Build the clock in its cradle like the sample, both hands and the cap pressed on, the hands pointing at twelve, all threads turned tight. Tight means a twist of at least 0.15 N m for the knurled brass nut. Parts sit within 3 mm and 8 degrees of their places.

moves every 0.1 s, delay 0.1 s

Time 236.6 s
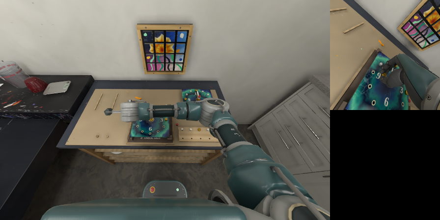C554 R457639339501600500500500600006t515536625i524553625m506562625r490543556l478542551e541591312 E500554

R487506501
R494503500
hold
R500499499
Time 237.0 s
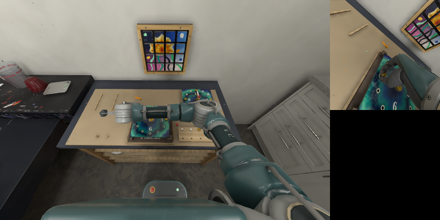C554 R453641339500600500500500600006t515536624i524553625m505562625r490543556l478542551e538592312 E500554

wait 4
R498501500
R497502500
R497504499
R498505499
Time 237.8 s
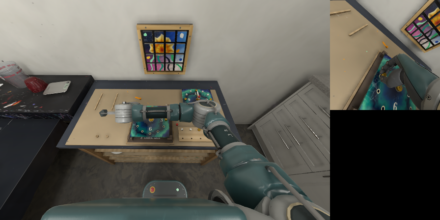C554 R453641339500600500500500600006t515536624i524553625m505562625r490543556l478542551e537592312 E500554

R499505499
R500504499t500516495m500488495
R500504499
R500504499
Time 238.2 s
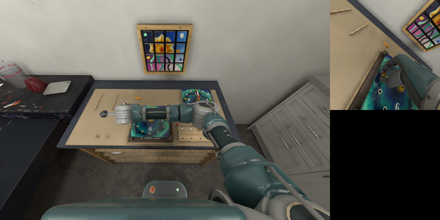C554 R453643339500600500500500600006t515536624i524553625m506562625r490543556l478542551e537593312 E500554

hold
hold
hold
R499500500t500508497i499498499m500494497
R499501500t500499500i500499500m500499500
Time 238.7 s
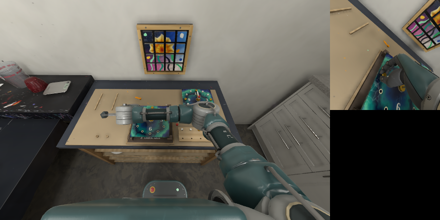C554 R453644339500600500500500600006t515536625i524552625m506562625r490543556l478542551e537594311 E500554

R500501499i500501500m500501500
Rt500499500i500502500m500502500
Rt500499500i500503500m500502500
Rt500497500i500503500m500503500
